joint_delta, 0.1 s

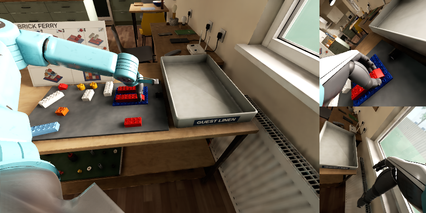R joints 145 34 -81 108 -84 100 -105, 465 -115 350, 0 0 -100, 100 0 0, 96, tips 15 -12 123, 21 106 124, 4 106 125. L joints -46 112 48 123 52 -75 101, 521 377 38, 1 0 -100, -79 -62 -1, 30, tips 15 -23 124, 21 -68 125, 4 -68 125. Torso joints 174. Base. Camera 196 46 427, 58 40 -71, 56 -83 0

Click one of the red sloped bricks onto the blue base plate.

R500500500501500500500500 L516493503503513492485506t500505500i500495500m500494500 B500500500
